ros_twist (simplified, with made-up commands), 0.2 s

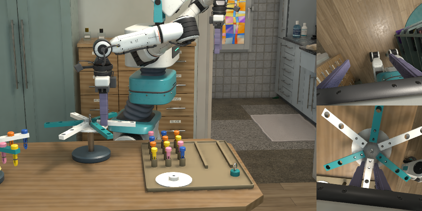R -17 -572 134, 0 -1 -100, -23 97 -1, 29. L 320 190 292, 0 0 -100, 0 -100 0, 128. Base. Camera 495 -2139 620, -19 95 -25, 98 20 0

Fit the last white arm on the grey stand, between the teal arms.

right_twist: {linear: {x: 0.000, y: 0.000, z: 0.000}, angular: {x: 0.00, y: 0.00, z: 0.00}}
right_gripper: {position: 0.033}
left_twist: {linear: {x: 0.000, y: 0.000, z: 0.000}, angular: {x: 0.00, y: 0.00, z: 0.00}}
left_gripper: {position: 0.128}
cmd_vel: {linear: {x: 0.000, y: 0.000}, angular: {z: 0.00}}
